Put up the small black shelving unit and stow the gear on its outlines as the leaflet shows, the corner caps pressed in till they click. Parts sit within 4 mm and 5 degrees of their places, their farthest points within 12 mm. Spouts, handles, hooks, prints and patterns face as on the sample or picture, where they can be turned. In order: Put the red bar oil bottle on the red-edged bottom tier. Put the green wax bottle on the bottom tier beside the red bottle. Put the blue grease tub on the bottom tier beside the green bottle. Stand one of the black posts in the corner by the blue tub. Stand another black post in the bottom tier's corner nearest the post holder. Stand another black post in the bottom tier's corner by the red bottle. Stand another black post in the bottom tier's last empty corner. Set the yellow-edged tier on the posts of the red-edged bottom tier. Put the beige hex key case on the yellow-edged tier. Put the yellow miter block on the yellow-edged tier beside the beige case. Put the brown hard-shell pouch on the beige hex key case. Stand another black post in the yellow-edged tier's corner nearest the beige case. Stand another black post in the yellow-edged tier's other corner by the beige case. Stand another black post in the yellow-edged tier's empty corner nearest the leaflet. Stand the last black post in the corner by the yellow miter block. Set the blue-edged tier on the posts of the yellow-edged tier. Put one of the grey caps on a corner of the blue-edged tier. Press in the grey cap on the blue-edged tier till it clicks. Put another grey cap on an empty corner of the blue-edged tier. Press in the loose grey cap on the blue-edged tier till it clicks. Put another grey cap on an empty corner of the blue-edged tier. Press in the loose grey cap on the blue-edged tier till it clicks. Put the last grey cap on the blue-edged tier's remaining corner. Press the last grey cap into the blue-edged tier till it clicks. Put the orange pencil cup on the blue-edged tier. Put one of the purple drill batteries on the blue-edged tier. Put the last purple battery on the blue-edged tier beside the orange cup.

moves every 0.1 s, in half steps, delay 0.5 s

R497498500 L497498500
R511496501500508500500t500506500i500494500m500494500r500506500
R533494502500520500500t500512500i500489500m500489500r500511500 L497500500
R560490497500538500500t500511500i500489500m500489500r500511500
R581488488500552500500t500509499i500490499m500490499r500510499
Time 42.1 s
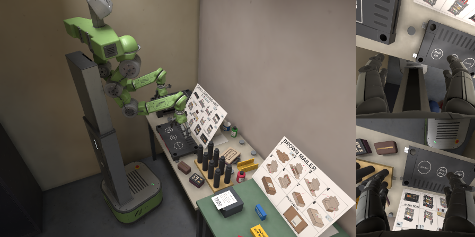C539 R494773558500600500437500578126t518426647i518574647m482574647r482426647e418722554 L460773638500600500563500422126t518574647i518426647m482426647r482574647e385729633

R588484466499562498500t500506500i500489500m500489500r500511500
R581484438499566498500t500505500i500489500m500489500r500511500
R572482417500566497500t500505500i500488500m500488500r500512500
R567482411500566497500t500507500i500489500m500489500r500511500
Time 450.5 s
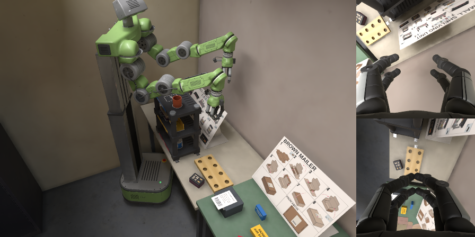C539 R544718525500600500582500558000t518492646i518505646m482506645r482493646e475680551 L570701605500600500510500599070t519543647i518457646m482457647r482543646e503665636

L489512522500498500500
L486528543503498500500
L481544565503496500500
L476552577503494500500
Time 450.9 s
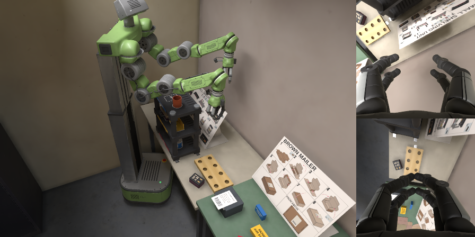C539 R545718525500600500582500558000t518492646i518505646m482506645r482493646e475680551 L571702606500600500510500599070t519543647i518457646m482457647r482543646e504665636

Rm500496499 L470558587504492502500
L469560591504492502500
L469562591504492502500
Rr500504498 L470564590504492502500
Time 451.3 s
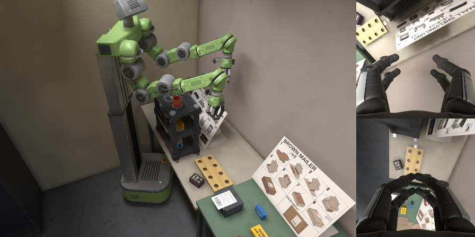C539 R544718525500600500582500558000t518492646i518505646m482506645r482493646e475680551 L569705611500600501509499600070t519543647i518457646m482457647r482543646e502668638

L471564591504490502500
L471566591504490502500
L470564590504492502500
L470564590504492502500
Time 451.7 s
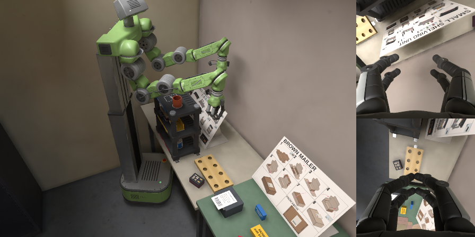C539 R544718525500600500582500558000t518492646i518505646m482506646r482493646e475680551 L564718628500600503504497600070t519543647i518457646m482457647r482543646e495679647

L470562590504492502500
L470564590506492501500
L470564590504492499500
L470564590503492500500
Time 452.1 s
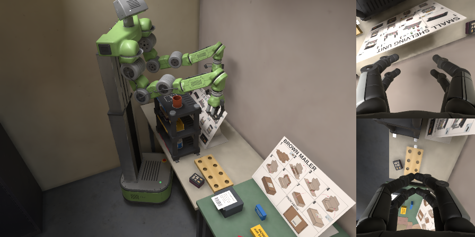C539 R544718525500600500582500558000t518492646i518505646m482506646r482493646e475680551 L558731647499600505497495600070t519543647i518457646m482457647r482543646e487691656

L470564590504492502500
L470564590506492501500
L470564590504492499500
L470562590504492499500
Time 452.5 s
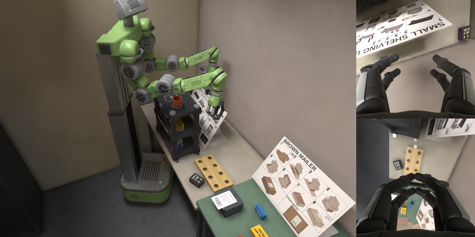C539 R544718526500600500582500558000t518492646i518505646m482506646r482493646e475680551 L553744665498600507492493599070t519543647i518457646m482457647r482543646e481701663

L470562590504490499500
L470562590506490501500
Rr500503499 L472562588506492501500
Rm500497499 L472562588504492499500
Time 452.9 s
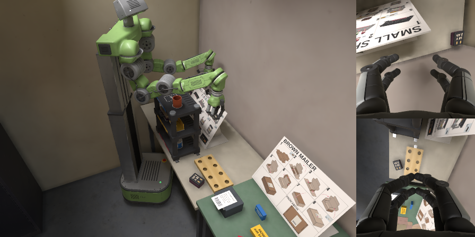C539 R544718526500600500582500558000t518492646i518505646m482506646r482493646e475680551 L547758684497600509486490599070t519543647i518457646m482457647r482543646e475711669

L470564587504492499500
Ri500497498 L469564588506492498500
Rm500497498 L469562588506492498500
L469562588504492499500
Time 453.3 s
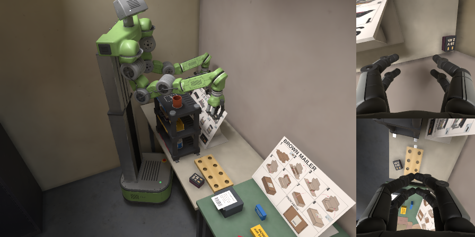C539 R544718526500600500582500558000t518492646i518505646m482506646r482493646e475680551 L543769700496599511480488597070t519543647i518457646m482457647r482543646e471718675

L472562588504492499500
L472562588504492499500
L474560584506492498500
L474554579506492498500
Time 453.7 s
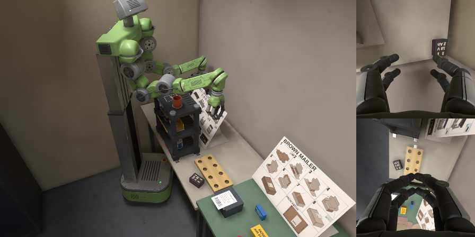C539 R545718526500600500582500558000t518492646i518505646m482506646r482493646e475680551 L536784721496599514474485596070t519543647i518457646m482457647r482543646e469724680

L477546563
L483536545504496499500
L491526523
L496518508
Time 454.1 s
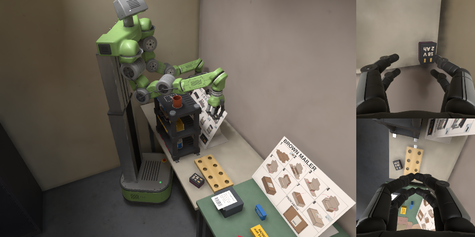C539 R544718526500600500582500558000t518492646i518505646m482506645r482493646e475680551 L531798739495599516469484593070t519543647i518457646m482457647r482543646e469727686

L500508500
Rm500496499r500504499
hold
hold
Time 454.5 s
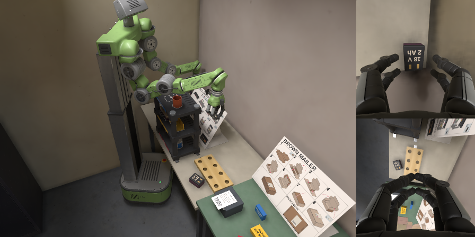C539 R544718526500600500582500558000t518492646i518505646m482506645r482493646e475680551 L527807751495598518465482592070t519543647i518457646m482457647r482543646e471727693

Rr500504498
hold
L497498497
Rt500503499 L499498496
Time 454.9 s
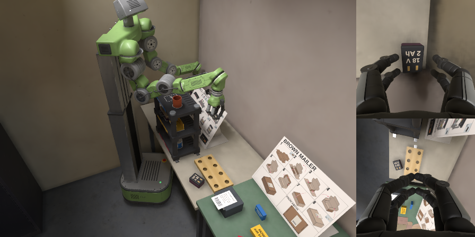C539 R544718526500600500582500558000t518492646i518505646m482506646r482493646e475680551 L527809752495598518465481592070t519543647i518457646m482457647r482543646e472727694

hold
Ri500496499
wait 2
L500514500e505514503
Rm500497498 L503530500
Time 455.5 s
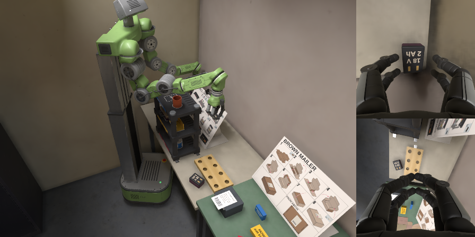C539 R544718526500600500582500558000t518492646i518505646m482506646r482493646e475680551 L527809751495598518465481592070t519543647i518457646m482457647r482543646e471727693

L503542500
Rt500502499 L503540500t500497500i500503500m500503500r500497500
Rr500503499 L499544498t500495500i500505500m500505500r500495500
L497536500i500505500m500505500r500495500
L497520500t500495500i500505500m500505500r500495500
Lt500495500i500505500m500505500r500495500
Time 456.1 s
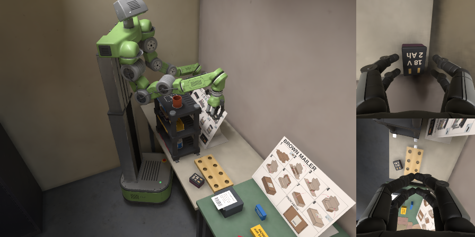C539 R544718526500600500582500558000t518492646i518505646m482506646r482493646e475680551 L528813751495598518465481592070t519543647i518457646m482457647r482543646e472729694

Lt500495500i500505500m500505500r500495500
Lt500499500i500501500m500501500r500499500
Lt500492498i500511498m500511498r500489498
Lt500485496i500522495m500522495r500479495
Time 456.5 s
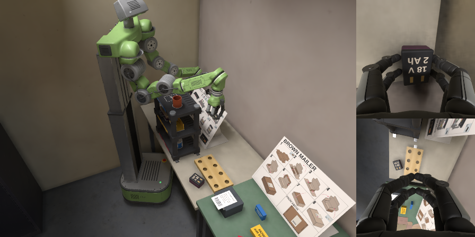C539 R545718526500600500582500558000t518492646i518505646m482506645r482493646e475680551 L528821752495598518465481592061t519539647i518461646m482462647r482539646e475729696

Ri500497498 Lt500480495i500529493m500529492r500472493
L499496498
L499484498
Rm500496499 L499468498
L498460501
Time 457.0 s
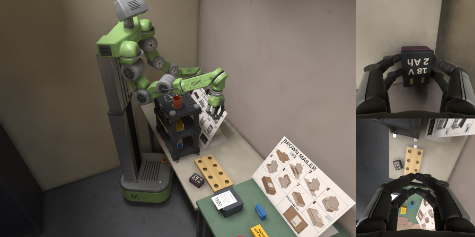C539 R544718526500600500582500558000t518492646i518505646m482506645r482493646e475680551 L528822751495598518465481592055t519535647i518464646m482464647r482536646e475729696

L497460500
L497474500
L499488498
hold
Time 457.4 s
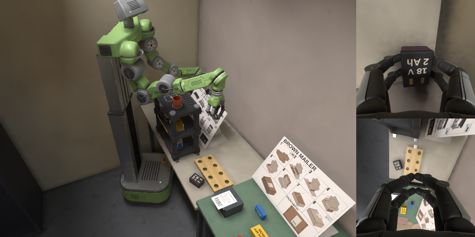C539 R545718526500600500582500558000t518492646i518505646m482506645r482493646e475680551 L528821751495598518465481592053t519534646i518465646m482465646r482534646e475729696

hold
L499474498
L499448498
L499418498
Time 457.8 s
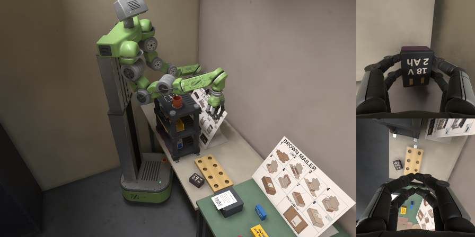C539 R544718526500600500582500558000t518492646i518505646m482506646r482493646e475680551 L528814751495598518465481592053t519534646i518465646m482465646r482534646e473729694

L496402498
L497388500
L499386498
L500384500498500501500
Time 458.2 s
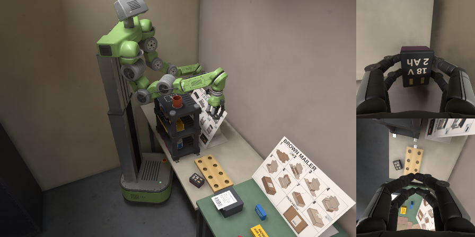C539 R545718526500600500582500558000t518492646i518505646m482506646r482493646e475680551 L529811752495598519465481592053t519534646i518465646m482465646r482534646e473729694

L500384500
L497382500
Ri500496499 L497382500
L497382500
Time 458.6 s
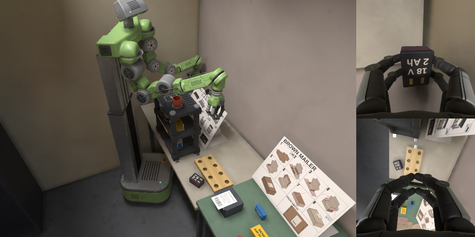C539 R544718526500600500582500558000t518492646i518505646m482506646r482493646e475680551 L528792752496598519465481592053t519534646i518465646m482465646r482534646e470727692

L499382498
L499382498
L499382498
L499382498
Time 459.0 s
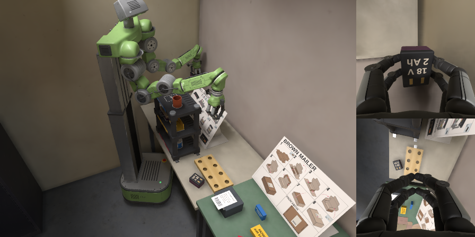C539 R545718526500600500582500558000t518492646i518505646m482506646r482493646e475680551 L528769752496598518465481592053t519534646i518465646m482465646r482534646e471720693

L497382500
L497382500
L497382500
L497384500500504500500
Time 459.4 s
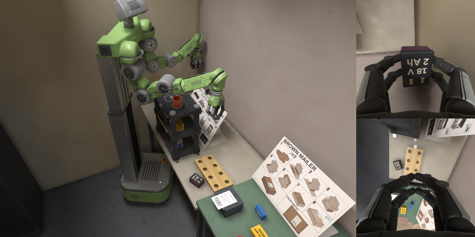C539 R544718526500600500582500558000t518492646i518505646m482506646r482493646e475680551 L528745752496598518465481592053t519534646i518465646m482465646r482534646e473710694

L498392501499510498500
L501420502499514498500
L501452502499516498500
hold
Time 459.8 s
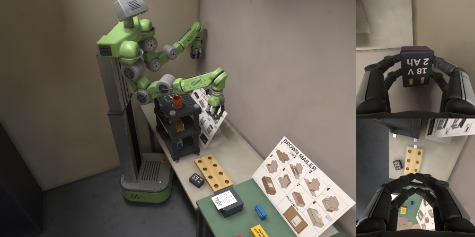C539 R545718526500600500582500558000t518492646i518505646m482506646r482493646e475680551 L528722752495598518465481592053t519534646i518465646m482465646r482534646e475694696

L497492500
hold
hold
hold
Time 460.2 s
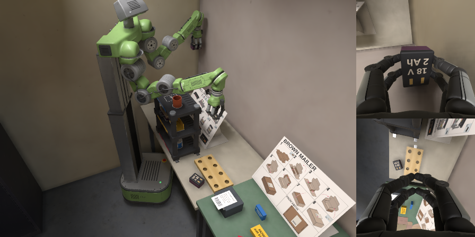C539 R544718526500600500582500558000t518492646i518505646m482506646r482493646e475680551 L529703752497598518472482594053t519534646i518465646m482465646r482534646e476677698

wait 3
L496498498 B500499500
B500495501
B499490502
B498484503
B497479504
B497473505
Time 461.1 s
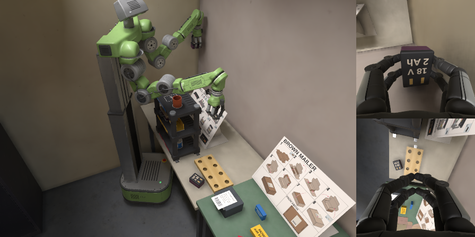C539 R544718526500600500582500558000t518492646i518505646m482506646r482493646e475680551 L529702752498598518474482595053t519534646i518465646m482465646r482534646e476675698

B497468506
Ri500497498 B497463507
B496459508
B495454509
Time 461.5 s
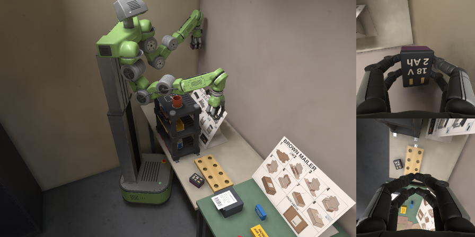C539 R545718524500600500581500558000t518492646i518505646m482506646r482493646e475680547 L528703750498598517474483595053t519534646i518465646m482465646r482534646e475675695

B495450510
B495446510
B495442511
B494438512
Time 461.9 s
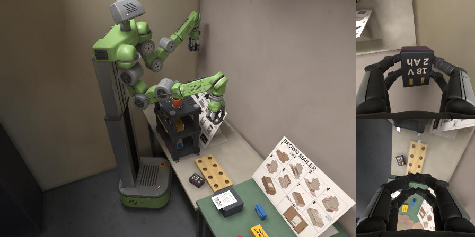C539 R543718513500600500580500560000t518492646i518505646m482506646r482493646e474680536 L523702739498598517472483594053t519534646i518465646m482465646r482534646e471675683

B494435513
B493433513
L497496497 B493431513
B493429513
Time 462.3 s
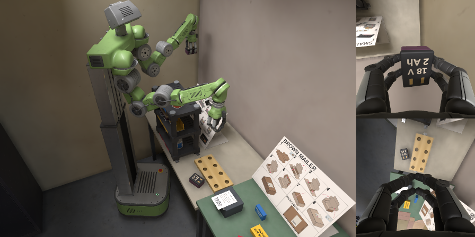C539 R543718497500600500579500562000t518492646i518505646m482506646r482493646e472680518 L516702723497598517470483594053t519534646i518465646m482465646r482534646e466675665

B494428514
B493426514
B493425514
B493425514
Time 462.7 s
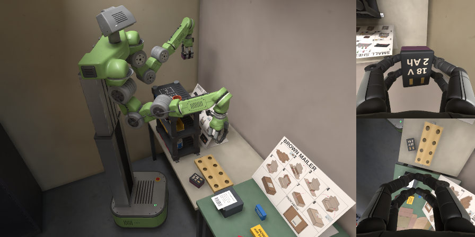C539 R542718475500600500576500564000t518492646i518505646m482506646r482493646e471680494 L508702700497598517466483593053t519534646i518465646m482465646r482534646e460675641

Lt500482496i500528492 B494425515
B493427514
B493427514
Ri500496499 B493429513
